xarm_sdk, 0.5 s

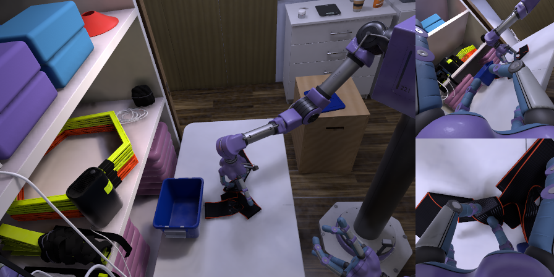R 659 -396 33, -6 0 -100, 99 -15 -6, 26, tips 0 -23 178, 144 0 159, 0 22 178, -144 0 159. L 645 79 234, 17 -97 15, -98 -18 0, 34, tips 0 27 179, 145 0 159, 0 -26 179, -145 0 159. Camera 1078 303 1140, -30 -66 -69, -83 54 -15
right.set_servo_cartesian([658.8, -396.4, 32.7, -176.8, 0.3, 81.1])
right.set_gripper_position(112)
right.move_thumb(0.0, -23.4, 177.9)
right.move_index(144.0, 0.0, 158.8)
right.move_middle(0.0, 22.0, 177.6)
right.move_ring(-144.0, 0.0, 158.8)
left.set_servo_cartesian([645.0, 79.2, 234.5, -1.5, -81.1, 101.7])
left.set_gripper_position(146)
left.move_thumb(0.0, 27.1, 178.5)
left.move_index(144.7, 0.0, 158.8)
left.move_middle(0.0, -26.2, 178.8)
left.move_ring(-144.7, 0.0, 158.8)

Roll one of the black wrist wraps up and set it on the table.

right.set_servo_cartesian([658.9, -396.3, 23.0, -176.8, 0.3, 81.1])
right.set_gripper_position(129)
right.move_thumb(0.0, -24.7, 179.6)
right.move_index(146.1, 0.0, 157.2)
right.move_middle(0.0, 24.8, 178.6)
right.move_ring(-146.1, 0.0, 157.2)
left.set_servo_cartesian([645.1, 79.4, 234.6, -1.6, -81.1, 101.8])
left.set_gripper_position(148)
left.move_thumb(0.0, 27.2, 178.5)
left.move_index(147.1, 0.0, 156.6)
left.move_middle(0.0, -26.6, 179.0)
left.move_ring(-147.1, 0.0, 156.7)
